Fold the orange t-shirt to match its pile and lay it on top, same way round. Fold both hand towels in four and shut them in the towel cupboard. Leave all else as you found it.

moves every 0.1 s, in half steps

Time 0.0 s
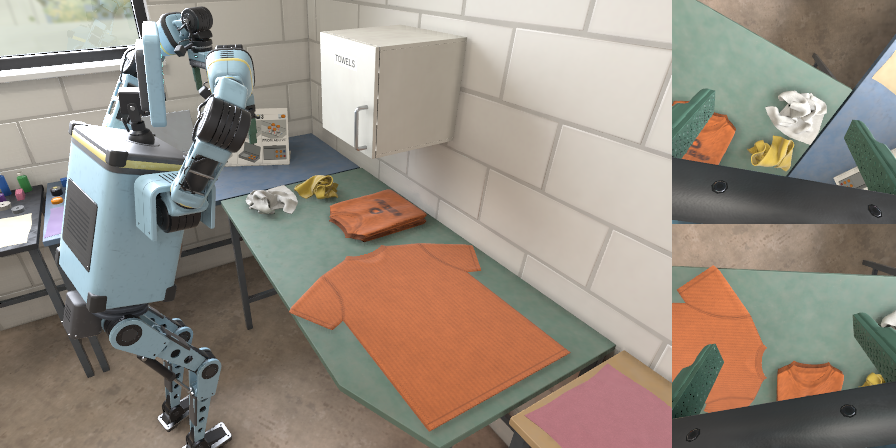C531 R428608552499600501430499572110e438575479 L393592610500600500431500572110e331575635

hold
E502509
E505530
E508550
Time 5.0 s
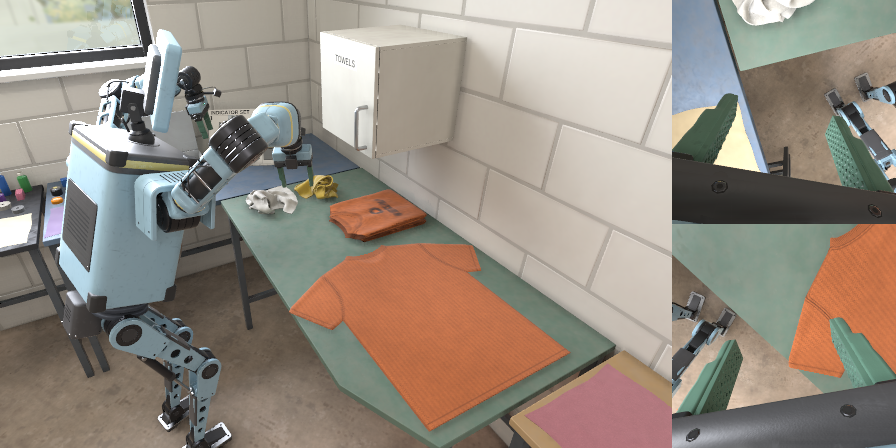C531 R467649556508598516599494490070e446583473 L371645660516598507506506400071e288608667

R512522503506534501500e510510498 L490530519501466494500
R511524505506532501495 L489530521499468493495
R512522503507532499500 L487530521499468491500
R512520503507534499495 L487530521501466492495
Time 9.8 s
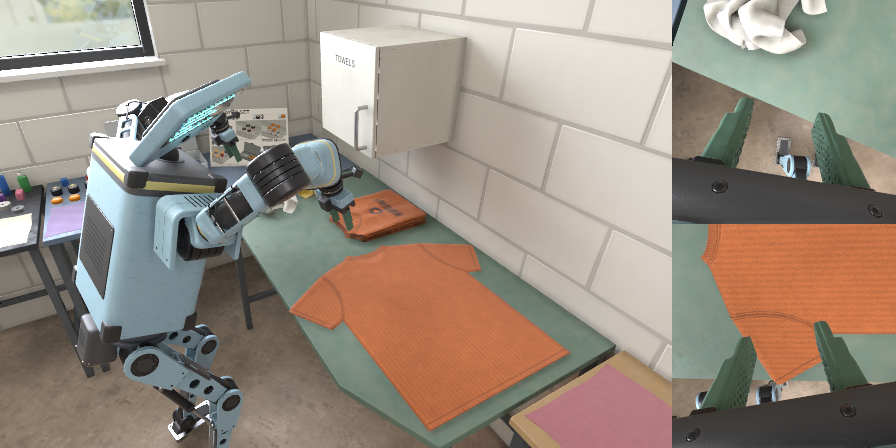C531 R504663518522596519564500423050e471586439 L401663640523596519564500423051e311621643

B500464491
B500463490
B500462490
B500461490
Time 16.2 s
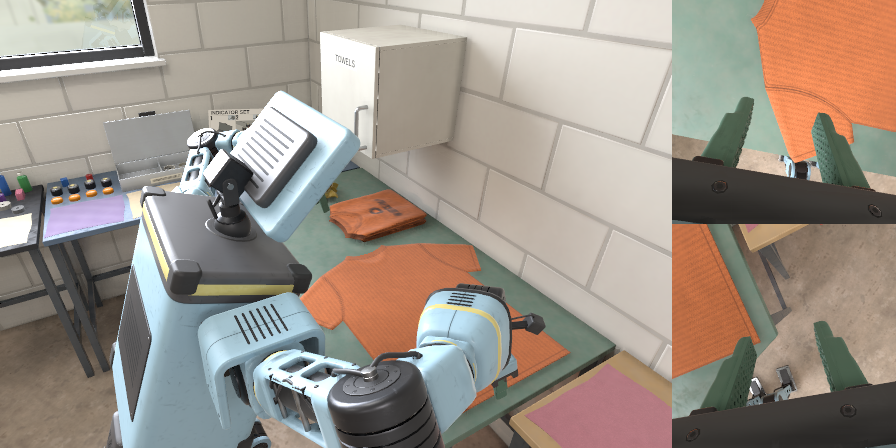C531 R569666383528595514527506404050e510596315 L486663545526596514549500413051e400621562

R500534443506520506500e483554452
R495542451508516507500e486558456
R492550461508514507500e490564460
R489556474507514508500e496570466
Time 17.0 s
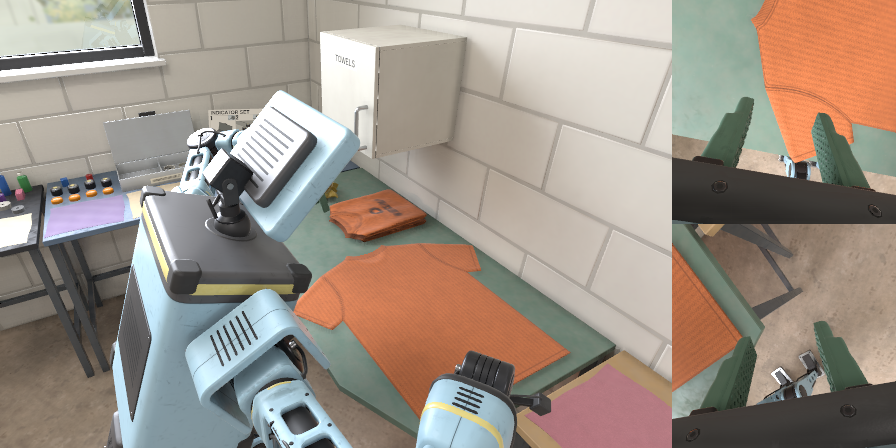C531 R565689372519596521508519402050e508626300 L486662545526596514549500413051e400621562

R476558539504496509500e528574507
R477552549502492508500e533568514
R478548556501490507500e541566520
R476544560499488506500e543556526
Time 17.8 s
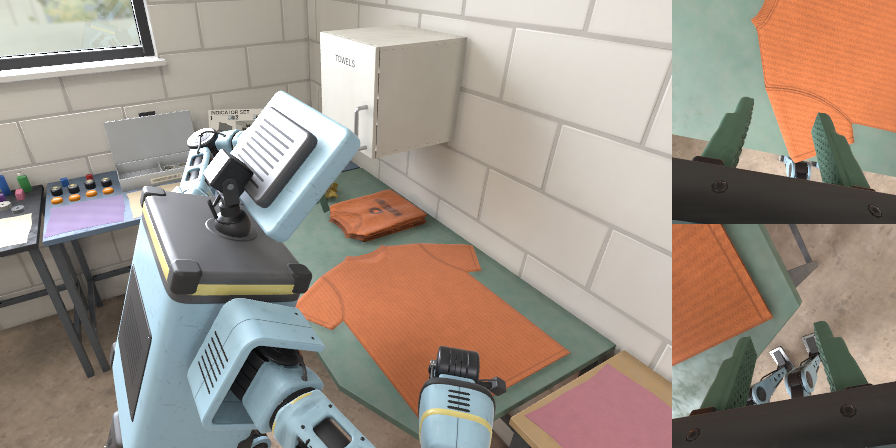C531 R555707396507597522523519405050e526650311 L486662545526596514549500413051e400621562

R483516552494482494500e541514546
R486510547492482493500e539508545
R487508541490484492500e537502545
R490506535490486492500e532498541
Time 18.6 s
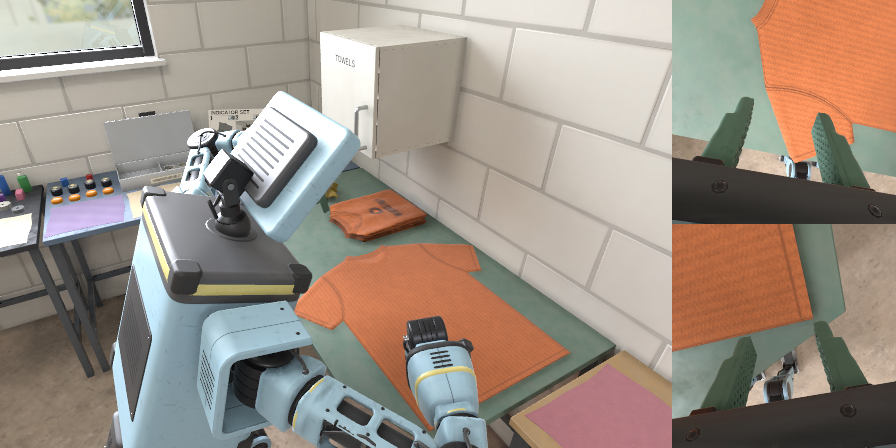C531 R550710412515598512545504411050e540650328 L486662545526596514549500413051e400621563

R498500512496494495500e513492518
R498500508497496496500e508494514
R500500504
R501498503498498499500
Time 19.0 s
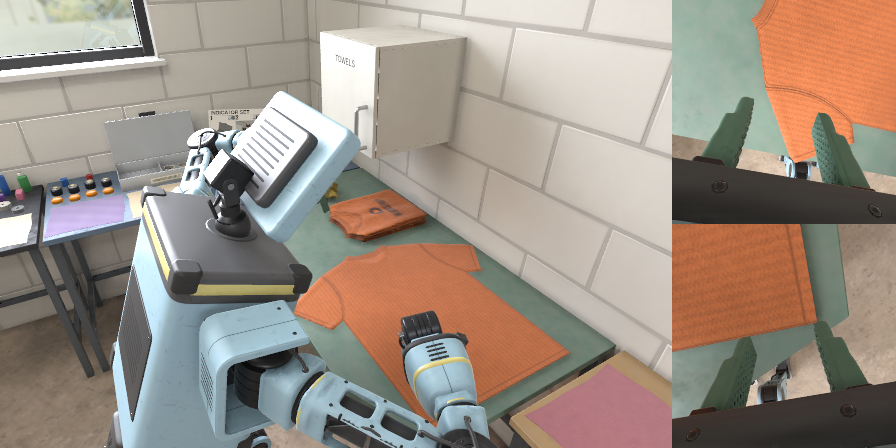C531 R550710414517598510548501412050e542649331 L486662545526596514549500413051e400621563

R500500500
R500500500500500500500
hold
L499502497
R500508500 L494528483499500502500
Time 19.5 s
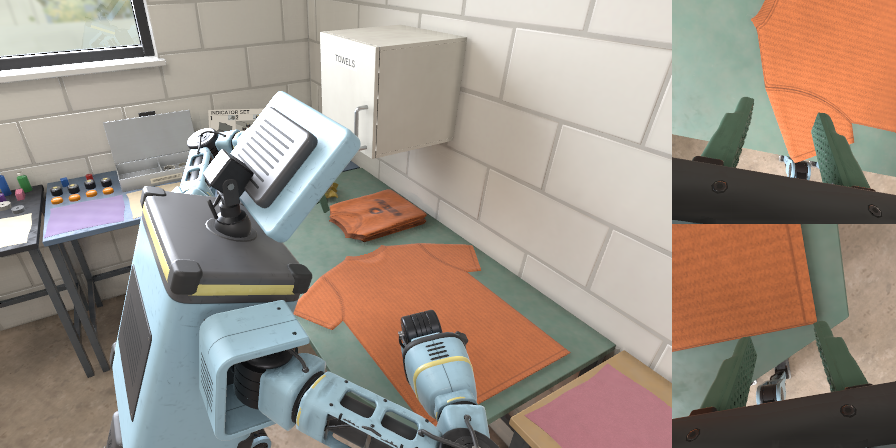C531 R550710414518598510548500413050e542649332 L486663545526596514549500413051e400621563

R498516499 L484562464497500505500
R498520499 L479582452496500507500
R500520500500500500497 L478584449496500507497
R500522500500500500497 L478582449496500507500e516514504
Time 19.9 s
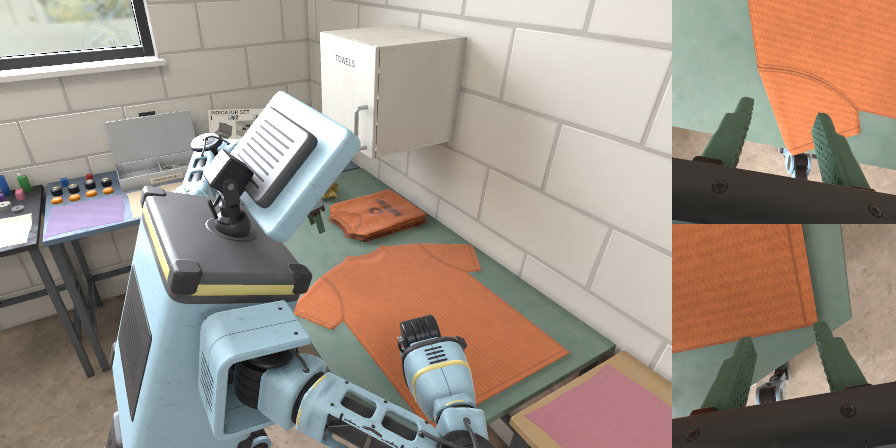C531 R550714414517598510548500413047e542651332 L482679535522597512549500413050e401625564

R501522498 L477582451496500507500e518514505
R501520498 L479582452497500505500e525514505
R500522500 L480584450496502507500
R500522500 L478582449496502507500
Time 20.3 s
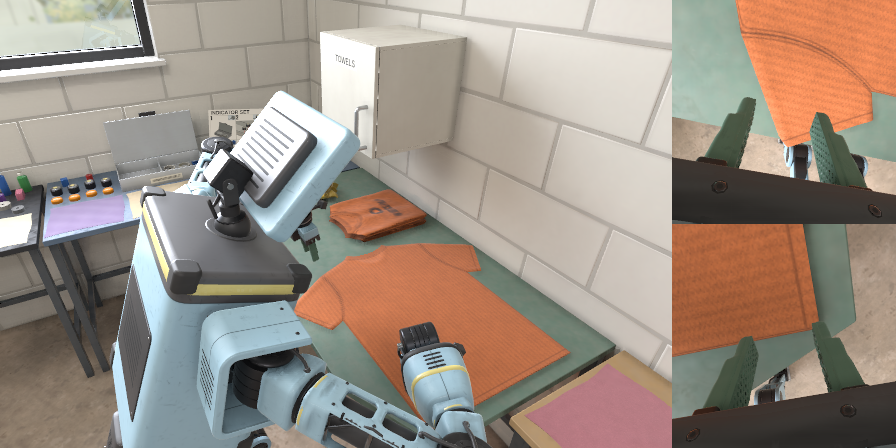C531 R550719414517598510548500413047e542653332 L477697524517598510548500412048e407629564

R500520500 L477582451496500507500
R498520499 L477582451494500506500e546526500
R500522500500500500497 L480582450494500506497
R500520500 L480580450497500505500
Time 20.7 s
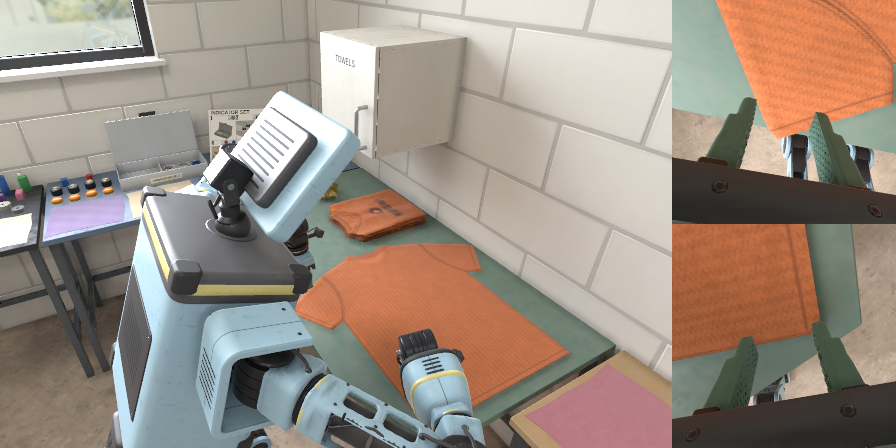C531 R550724414517598510548500412046e542655333 L472715513512599506548500412045e418635565

R500520500 L479578452497500505500
R500514500 L483552468
L493520487499500502500
hold
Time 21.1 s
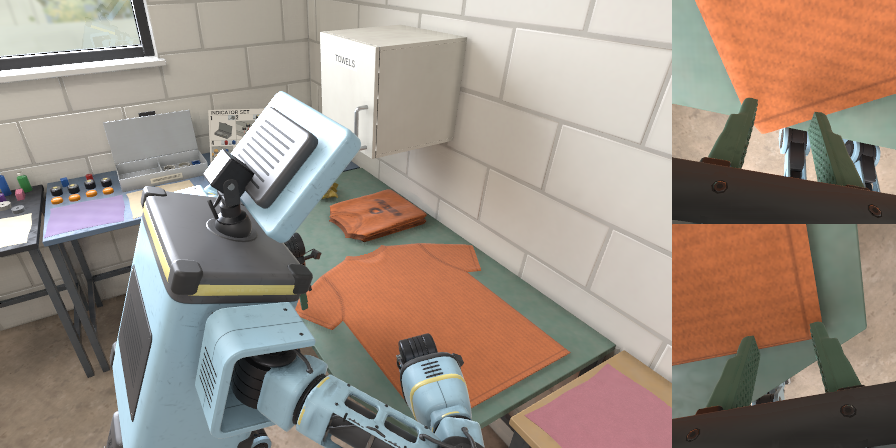C531 R550727414517598509548500412044e541656333 L469727506509599505548500413045e426642563

hold
hold
hold
R499510502 L499510502
R498520504 L499522502
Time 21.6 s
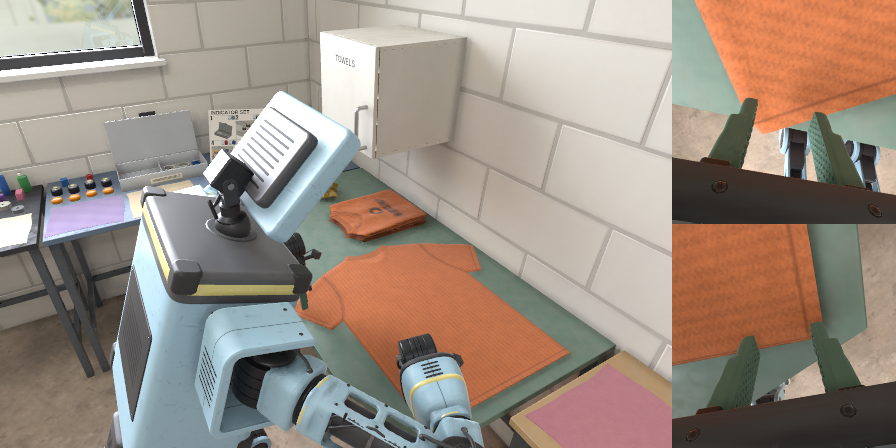C531 R550727414518598510548500412044e542656333 L469727506509599505548500412045e426643563

R500524504 L501526503e508508498
R501524503 L502524501
R499524502 L500522500
R498522504 L499522502
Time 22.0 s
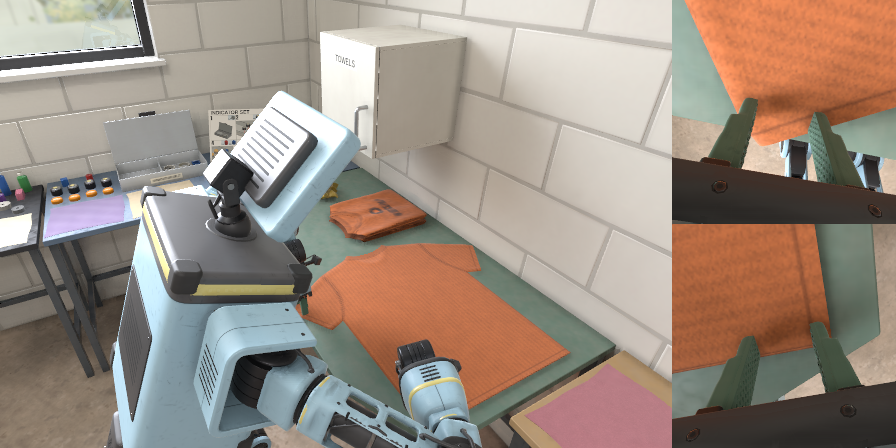C531 R550733415517598509548500412044e542659335 L469733507509600505548500412045e427645563

R499512502 L499514502
R500504500
L500502500
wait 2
R500508500 L500506500
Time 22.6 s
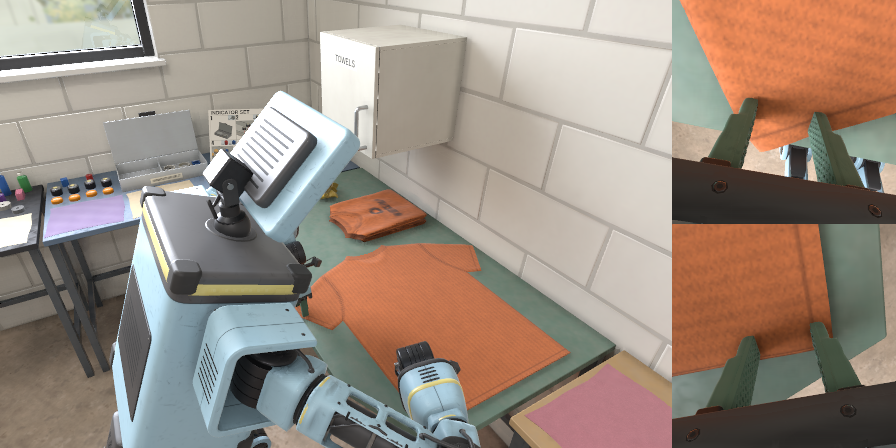C531 R550734415518598510548500412044e542660335 L470734507509600505548500413045e427646563

R500510500 L500508500e496512500
R500512500 L500510500
R500512500501502503500
hold
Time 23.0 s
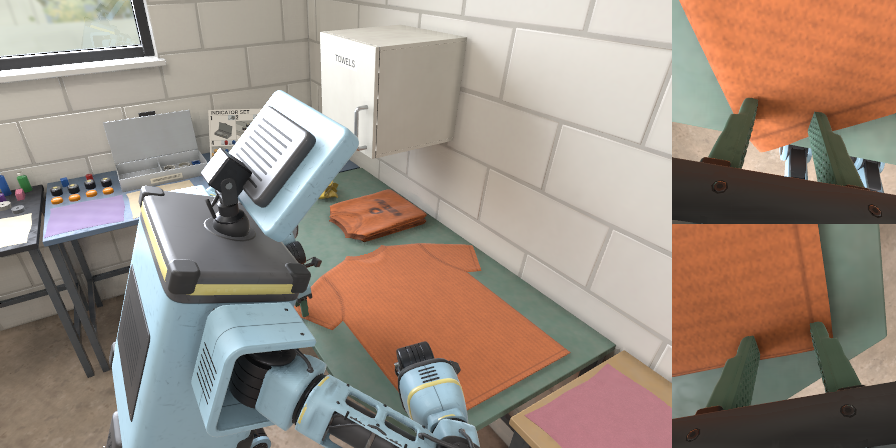C531 R550734415518598510548500412044e542659335 L470734507509599505548500412044e427647563

hold
R500512500500500500495 L499510502500500500495
hold
hold
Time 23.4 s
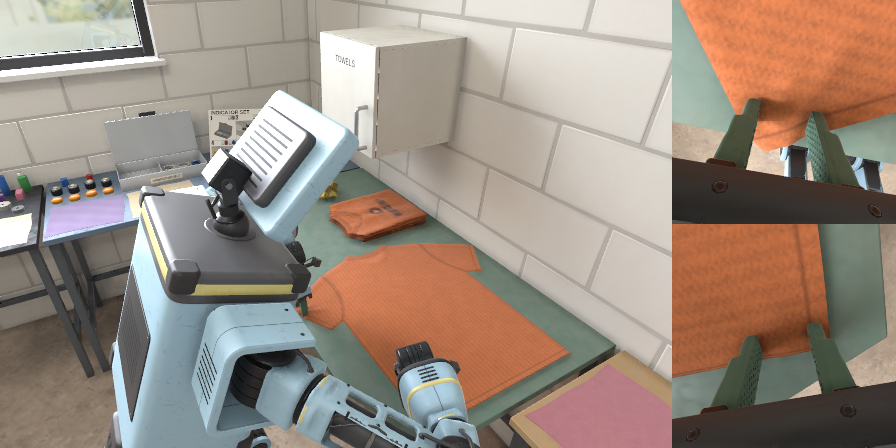C531 R550734415518598510548500412040e542660336 L470734507509599504548499412040e426647563

R501512498501500503500
R501512498501500503494 L500510500499500502494
hold
R498512499500500500494 L499510502502500501493
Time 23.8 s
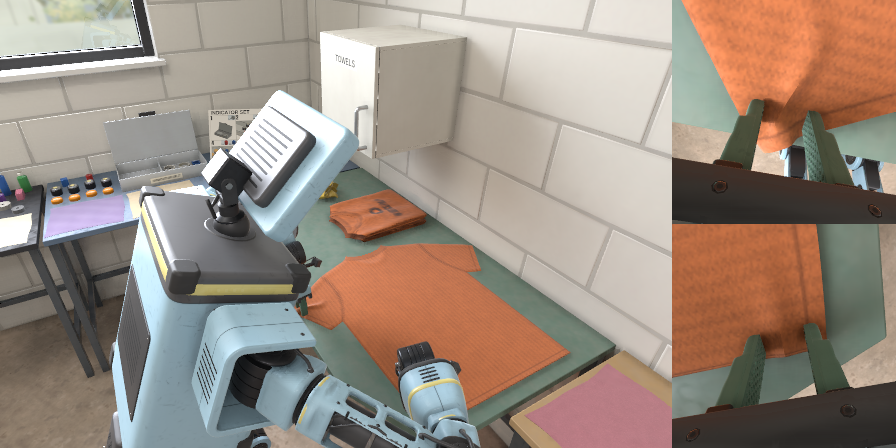C531 R550734415518598510548500412029e542659335 L470734507509600504548499412029e426647563

hold
R498512499501500503493 L499510502500500500494
hold
R498512499499500502494 L499510502502500501494
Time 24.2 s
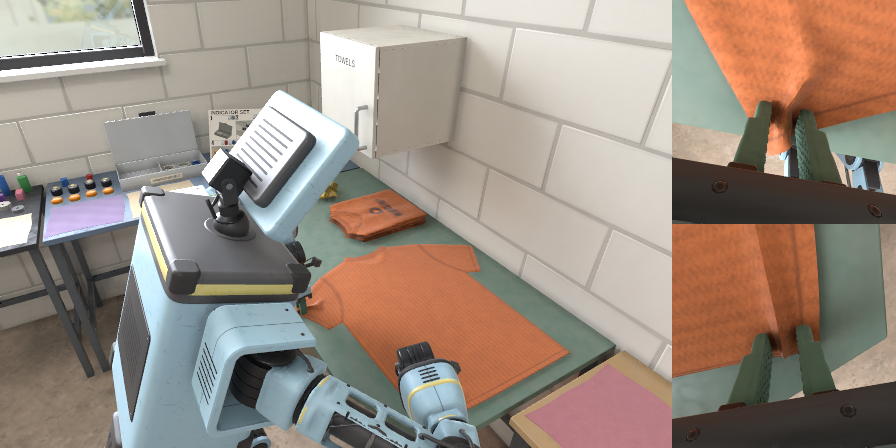C531 R550734415518598510548500412017e542659335 L470734507510599504548499412017e426647563

hold
R499512497499500502494 L499510502499500502494
hold
R499512497502500501496 L498510504502500501496
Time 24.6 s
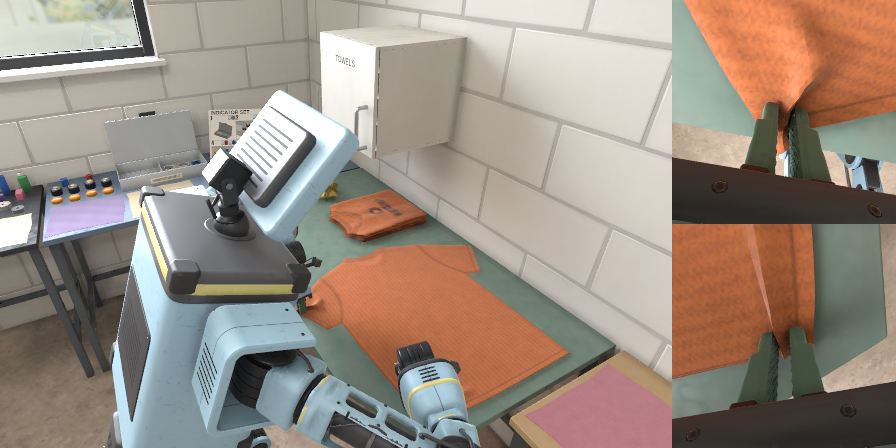C531 R550734415518598510548500412007e542659335 L470734507509600504548499412006e426647563

hold
hold
hold
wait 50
R500502500498500504500 L503488504
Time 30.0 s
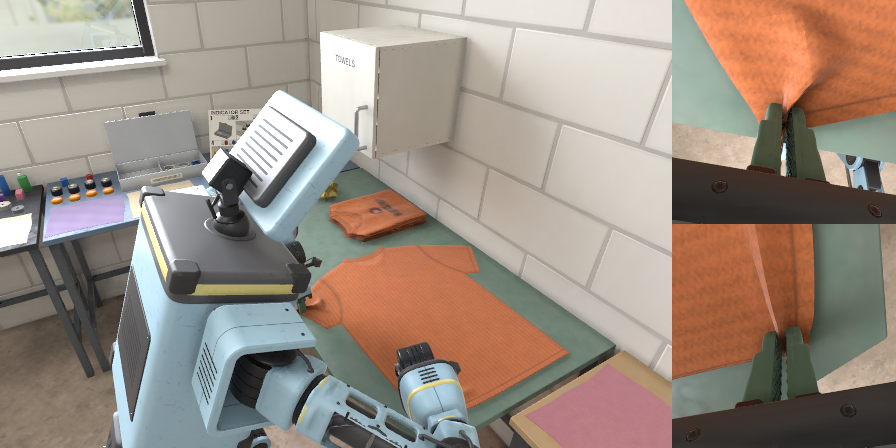C531 R550734415517598510548501412006e541659335 L470734507509600504548499412006e426647563

R503492499495500504500 L504468505502498501500
R504484500495500504495e508484507 L507456504503498499495
R504478502497500505500 L507452504
R505478503 L510454508
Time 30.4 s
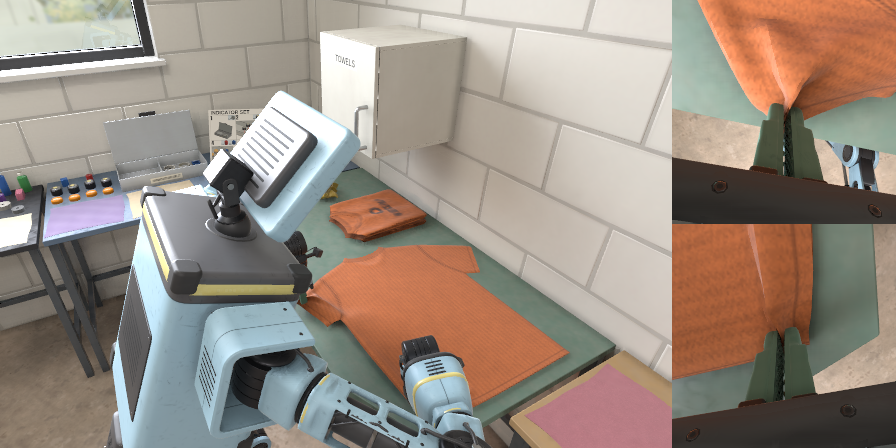C531 R550730415514599508548500412004e543657336 L471724508510599506549500413004e425643564

R510478503498502504500 L518458510e496468503
R511480504 L519460511500500500500e500468500
R511482506498500504500 L521458512
R511482506498500504500 L525460514
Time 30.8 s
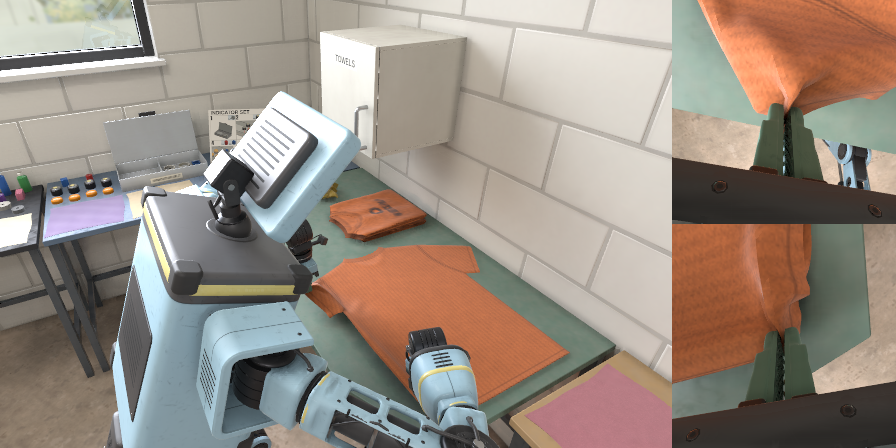C531 R553725416512599506548500412004e544655337 L476715510510599506549500413004e424637564

R514482508498500504500 L530462516501500498500
R514484508498500504500 L532464517
R516484509498500504500 L532466517
R518484508498500504500 L535468519
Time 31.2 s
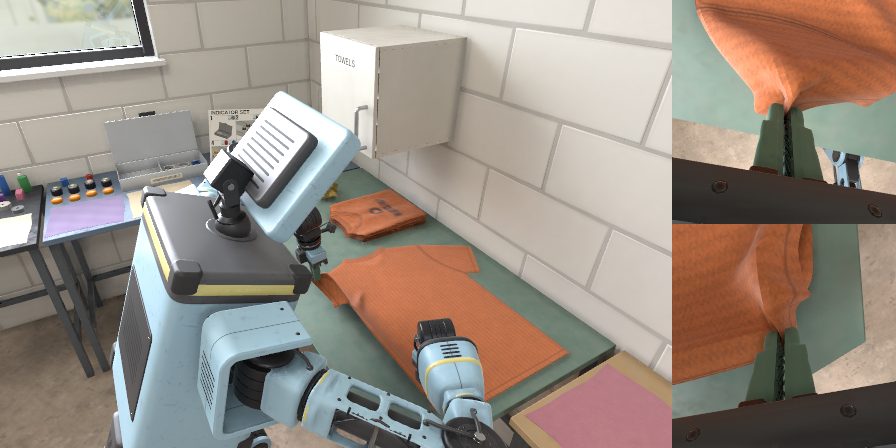C531 R556722418509599505548500412004e545654339 L482707514510599506549500413004e424632563

R518486508498500504500 L539470521501500498500
R518488510498500504500 L540470522e513482493
R519488511496500503500 L540474522e516478493
R522488510496500503500 L544476524501500498500
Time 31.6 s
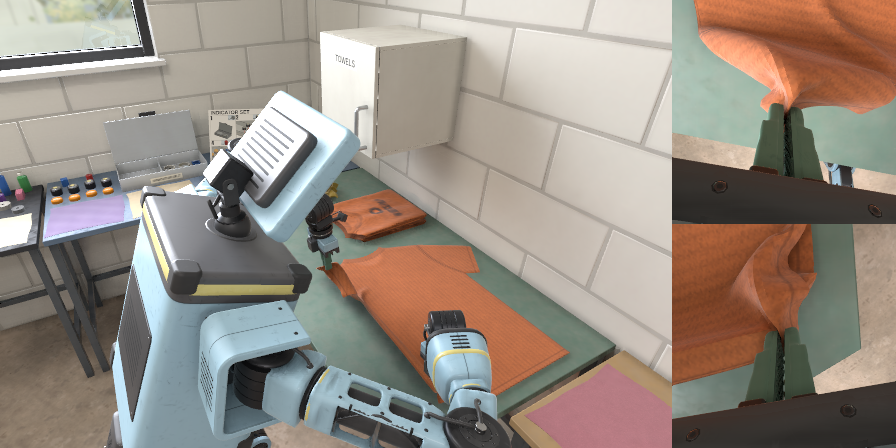C531 R560718421507600503548500412004e546652342 L492700519511599506548500413004e426628562

R524492511498500504500 L546480528
R521492512498500504500 L546482528
R523492513498500504500 L547482526501500498500
R523494513 L547486526
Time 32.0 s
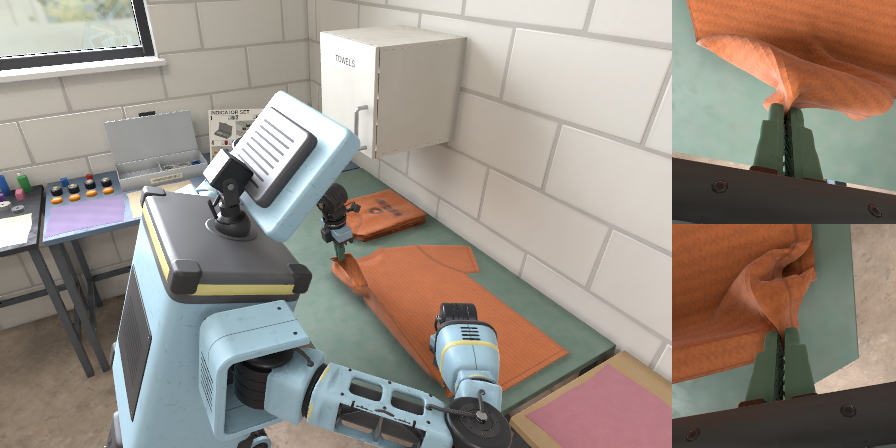C531 R565716423504600502548500412004e548652346 L502696525512599507548500412004e430627561

R525496512499500502500 L549492527
R525496512498500504500 L549494527503500499500
R525498514498500504500 L551494528
R524500511498500504500 L551498528501500498500e529498489
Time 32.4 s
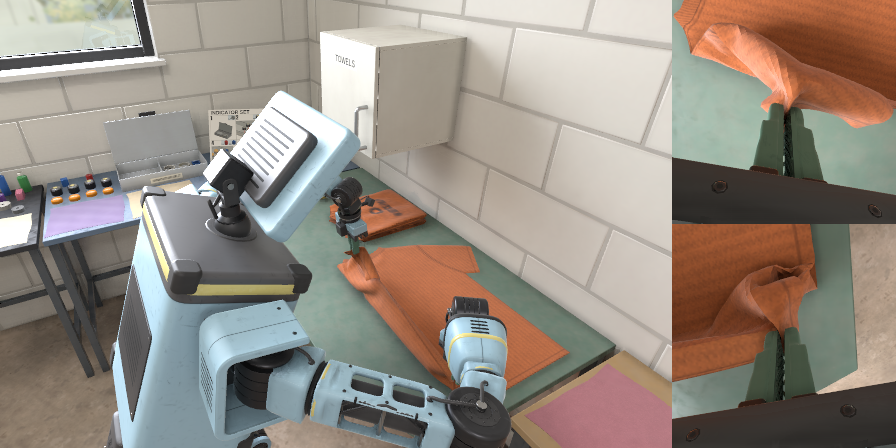C531 R571716426501600501548500412004e549652351 L513695531512599507548501412004e436627559

R523502513 L550502530e530496487
R525502512499500502500 L550504530501500498500e530500487
R523504513496500503500 L549506527e533506486
R523506513496500503500 L549510527501500498500e533510486
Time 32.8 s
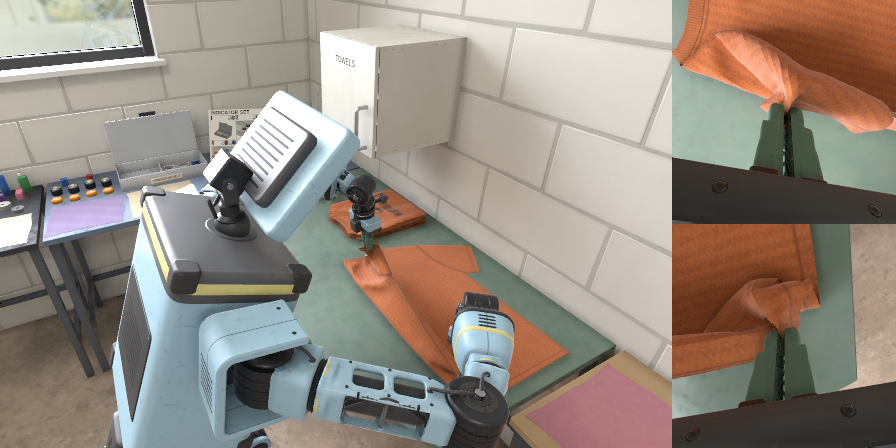C531 R576716429499600499548500412004e550652356 L524696537513599507548500412004e444627556

R523506513498500504500 L546512528502500496500e530512487
R522508510 L546514528e531514485
R522510510498500504500 L547516526
R522512510 L544520524
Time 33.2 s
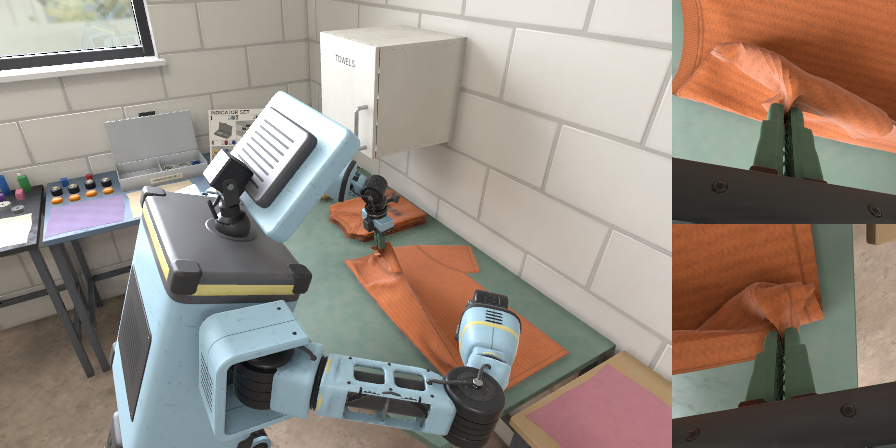C531 R581718431496600498548500412004e551653362 L534699543514599508548500412004e451630552

R519512511498500504500 L540524522501498498500
R518512510498500504500 L539526524502498496500
R518512508 L539528524
R518514508497500501500 L535530519
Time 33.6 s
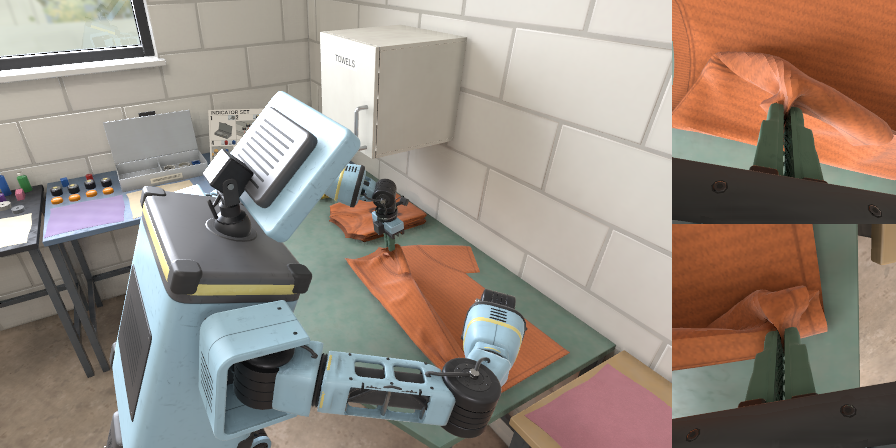C531 R585721434494600497548500412004e551654368 L543705548515599508549500413004e458636548

R517518507496500503500 L532534517503500499500
R514518508498500504500 L531534519
R513516505498500504500 L529532518501500498500
R507510504 L518520510
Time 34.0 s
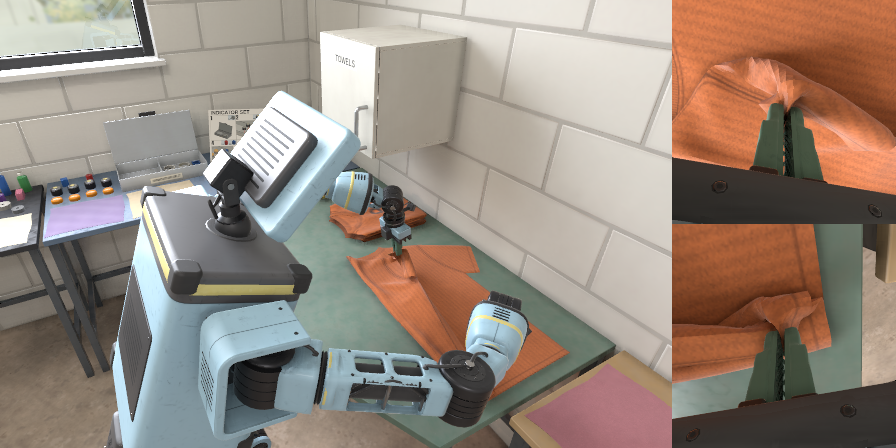C531 R588724435491599495548500412004e551656374 L549712551515598509549500413004e465642543

R502504501
hold
hold
hold
hold
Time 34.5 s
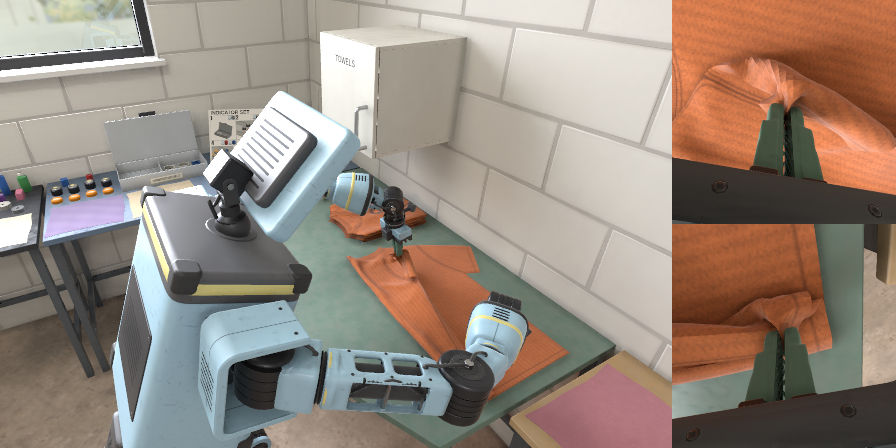C531 R588724435491599495548500412004e551656374 L549713551515598509549500413004e465642542

R502500501
R503500499
hold
hold
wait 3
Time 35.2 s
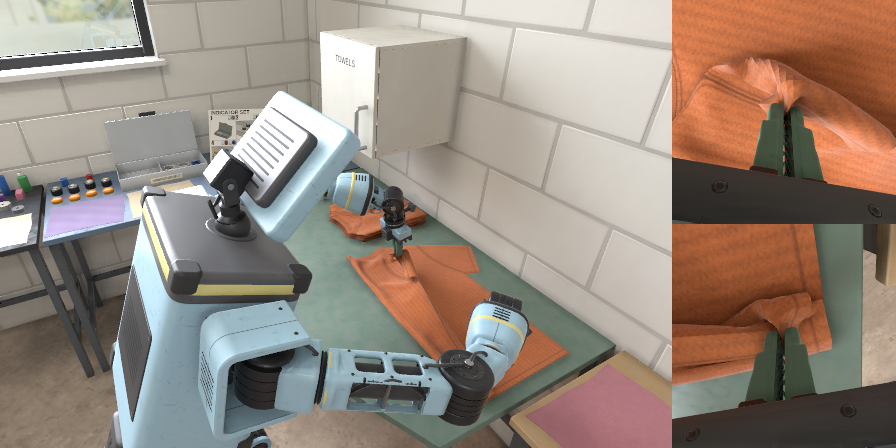C531 R588724435491599495548500412004e551656374 L549713551515598509549500413004e465642542

R491500495497500505500 L486498492497500505500
R484498491493500512500 L470496484493500512500
R480498491492500514500 L462494481491500516500
R480498491492500514500 L463494480491500516500
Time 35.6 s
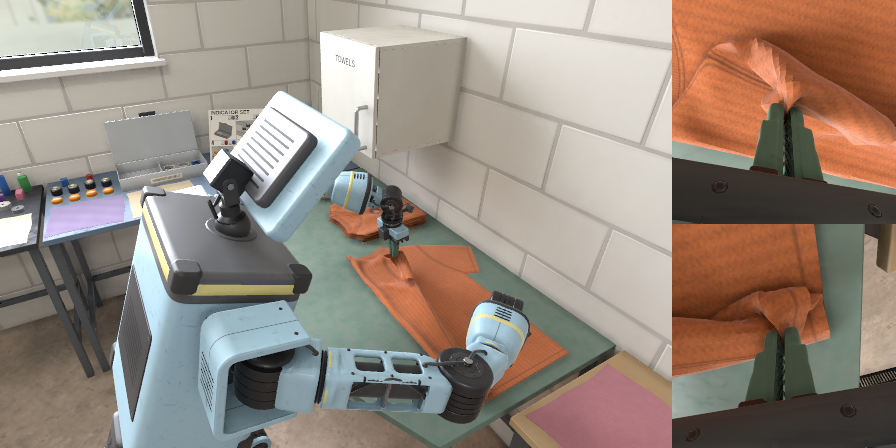C531 R585724434485598491548500412004e551657376 L544712548508600505549500413004e464641544

R481498489492500514500 L463494480491500516500
R481498489492500514500 L463494480491500516500
R481498489492500514500 L465494481491500516500
R481498489492500514500 L463494480491500516500
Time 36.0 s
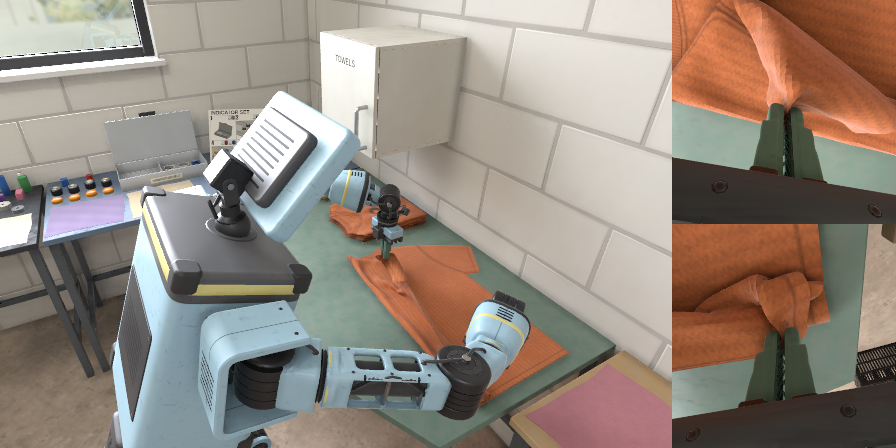C531 R581724432474596486548500412004e551657378 L536710544497600498548500412004e462640545

R481496489492498514500 L463494480491500516500
R482496490492498514500 L467494482492500514500
R489498494495500509500 L481496489495500509500
L493498496
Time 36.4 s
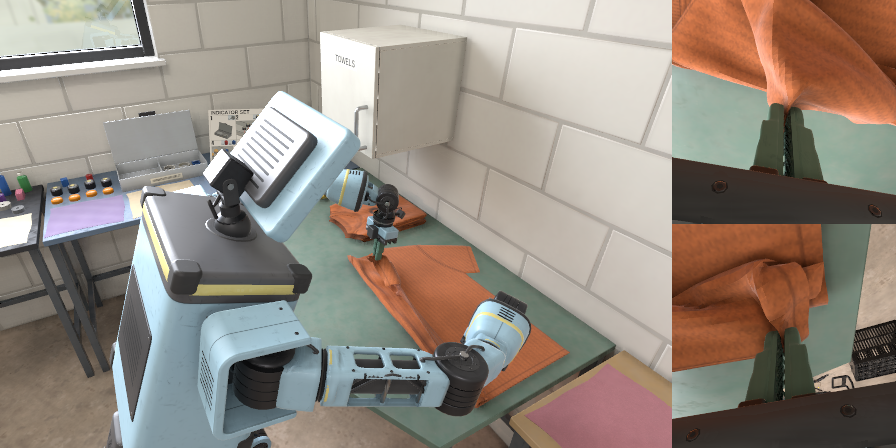C531 R578723430466592481548500413004e550658380 L530709540488599493548500412004e461640546

hold
hold
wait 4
R493492496 L491482495
R488484493 L481464489
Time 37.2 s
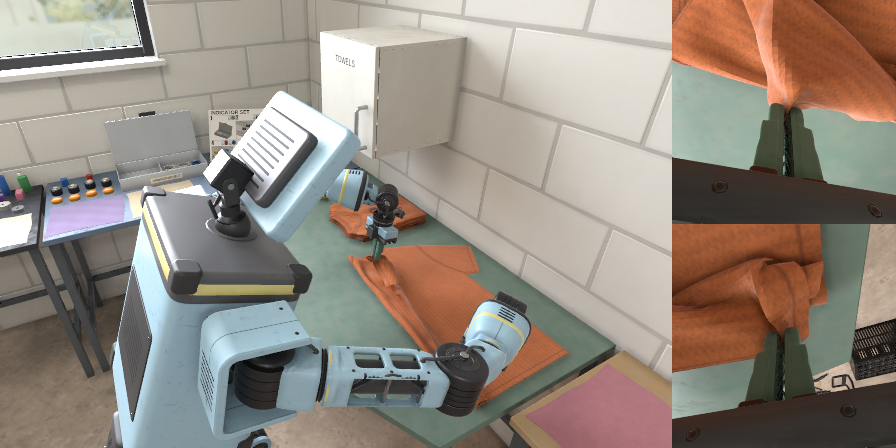C531 R578723430466592481548500412004e551658379 L529709540487599493548500412004e460639547

R488480493 L477454487499500502500
R488480493 L477456487
R488480493 L480458487
R488480493 L480458487e479466509
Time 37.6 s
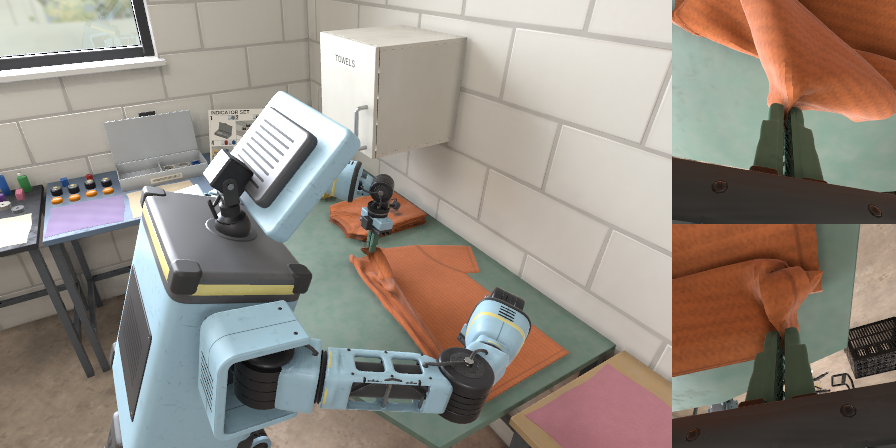C531 R574718428466592481549500413004e551656374 L524698537487599493548500412004e455633550

R488480493 L477458487e482468508
R488480493 L479456488
R488482493 L479458488
R489484494 L477460487
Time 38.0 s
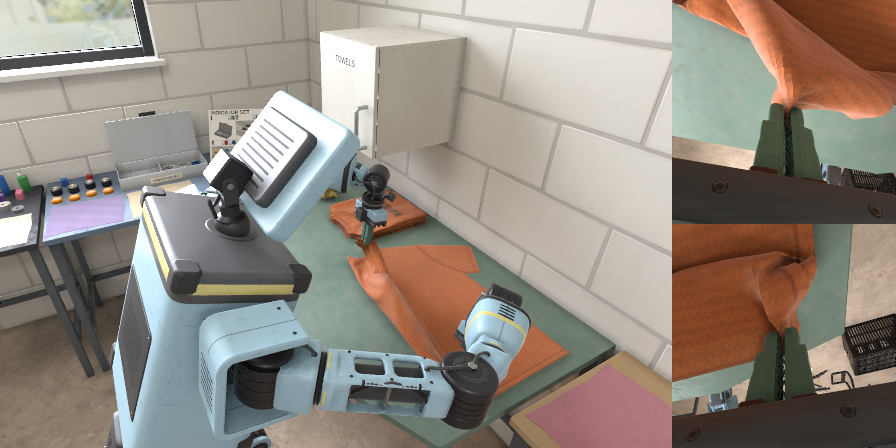C531 R572714426466592481548500413004e551654371 L519689534487599493548500412004e451627552

R486496492e501492487 L472486485497500505500
R482510490499500502500e501498487 L468514483495500509500
R482516490498500504500 L467530482495500509500
R482518490498500504500 L465530481495500509500
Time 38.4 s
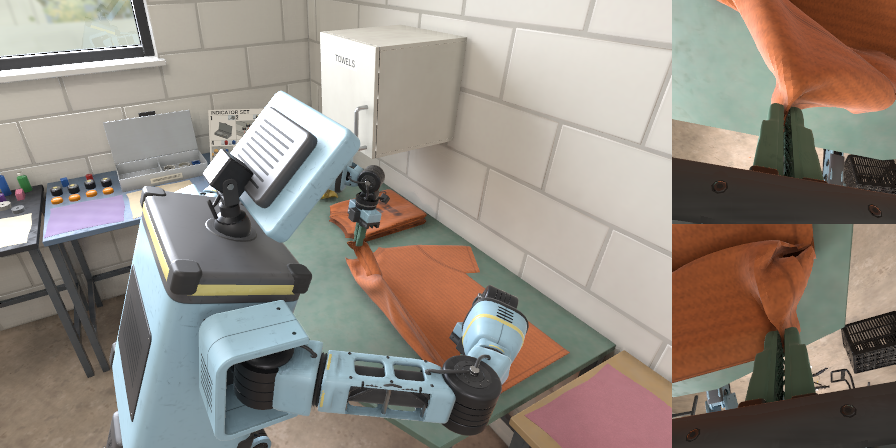C531 R568715425465591480548500413004e551654368 L513690531482598490548500412004e448628554

R482516490498500504500 L465526481495500509500
R483518489498500504500 L464528482497500510500
R482518490 L467528482495500509500
R486516492498500504500 L470528484495500509500
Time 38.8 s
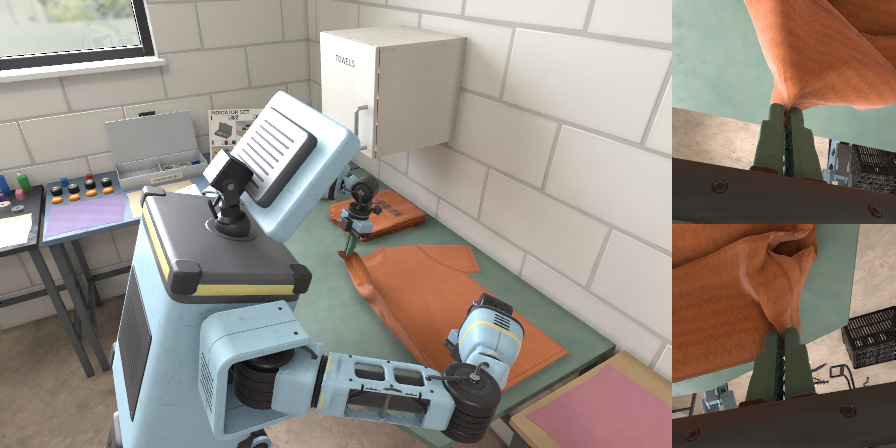C531 R564719422463591479548500413004e551656365 L505696526476596487548500412004e445631556

R500512500497500505500 L494526499494500511500
R516506509497500505500 L521524512493500512500
R523506513497500505500 L535524519493500512500
R523506513497500505500 L537524520494500511500
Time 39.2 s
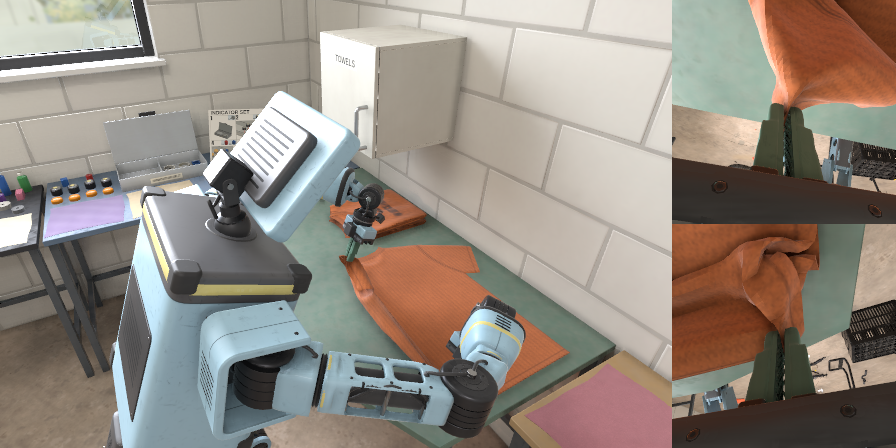C531 R567720424459588477548500412004e551657370 L507701528467593482548500412004e451635553

R523504513497500505500 L535522519496500511500
R523504513497500505500 L535522519496500511500
R523506513497500505500 L535524519494500511500
R519506511497500505500 L531522519495500509500
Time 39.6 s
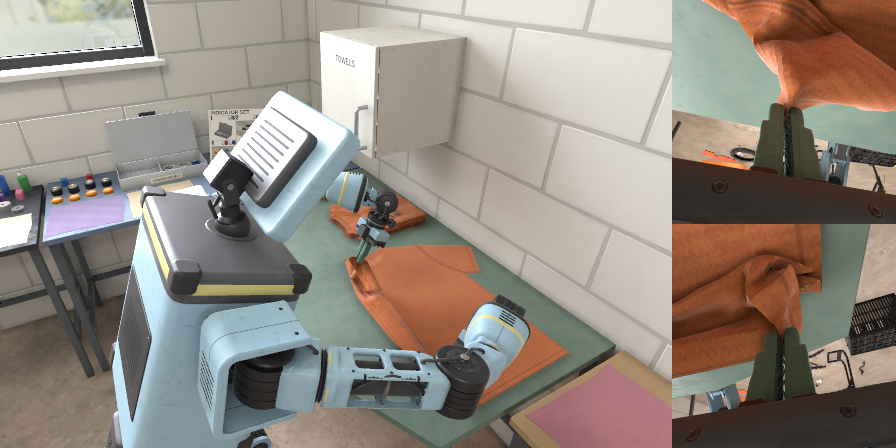C531 R572722426455586476548500412004e550658380 L515706532460589478548500412004e462641545

R512502507 L518512512
L507504504
L500500500500500500500
hold
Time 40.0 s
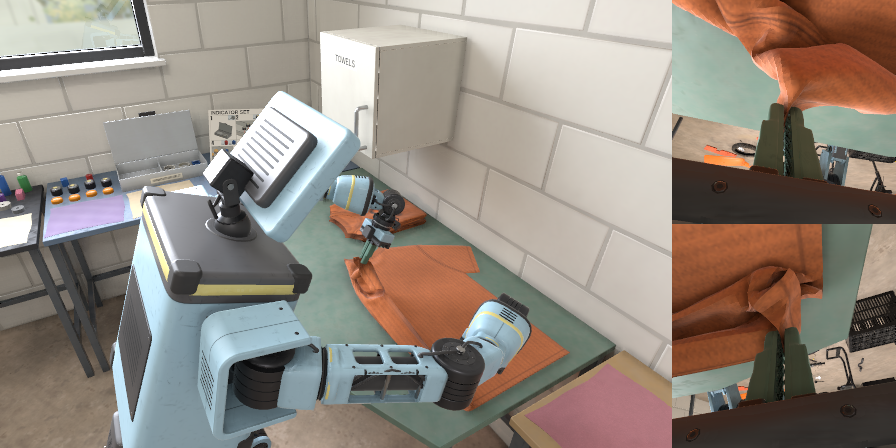C531 R573722427454585475548500412004e550658383 L518708534458588477548500412004e466643542

hold
hold
hold
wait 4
R508504502 L510510508501500498500
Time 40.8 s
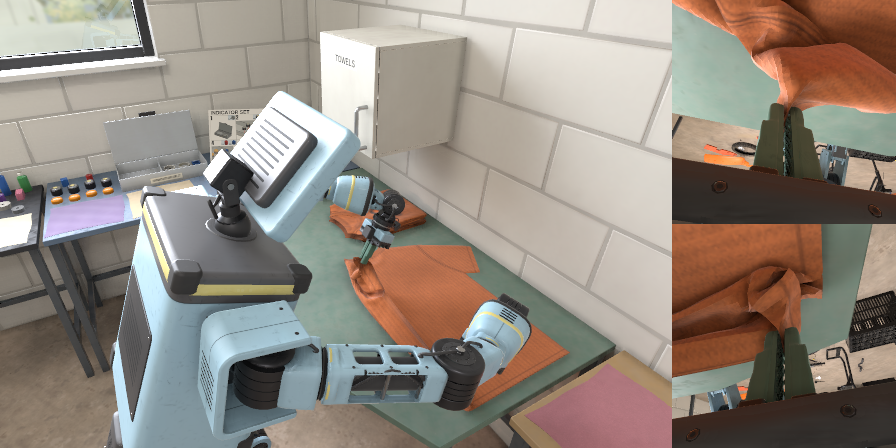C531 R573722427454585475548500412004e550658383 L518708534458588477548500412004e466643542

R516510504502500496500 L521522516502500496500
R517512507 L526528519504500497500
R518512508500498496500 L523526520505500496500
R518512508501498494500 L523526520503500495500
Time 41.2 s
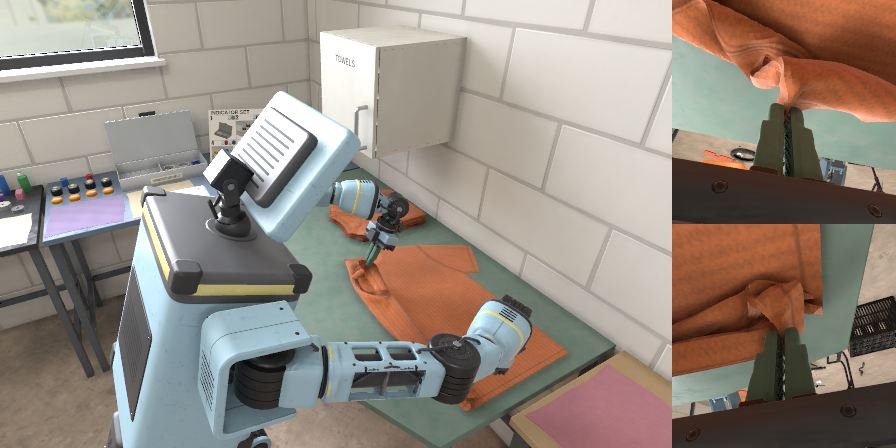C531 R576724428456586476548500412004e549659387 L522713537459589478548500413004e470647537

R517510507503500495500 L523526520503500495500
R516510504503500495500 L525524516506500489500
R515510506504500493500 L526522514510500482500
R515508506504500493500 L524522518511500481500
